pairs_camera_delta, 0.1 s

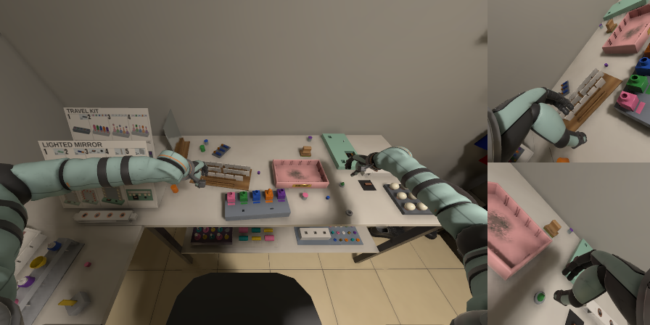R 477 36 725, -1 68 73, 2 -73 68, 28, tips 12 19 105, 20 60 105, 5 60 105. L -157 63 608, 0 67 74, -19 73 -66, 43, tips 13 -11 105, 20 -67 106, 6 -67 105. Base. Head 0 45. Camera 672, 0 -68 -74

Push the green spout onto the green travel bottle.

R: position x=+8 y=+21 z=+26 rotation rx=+0.0 ry=+1.2 rz=+0.6 thumb thumb_x=+0 thumb_y=+0 thumb_z=+0 index index_x=+0 index_y=+0 index_z=+0 middle middle_x=+0 middle_y=+0 middle_z=+0 | L: position x=+0 y=+0 z=+0 grip=+1 thumb thumb_x=+0 thumb_y=+0 thumb_z=+0 index index_x=+0 index_y=-1 index_z=+0 middle middle_x=+0 middle_y=+0 middle_z=+0 | base forward=+0 left=+0 turn_left=+0.0
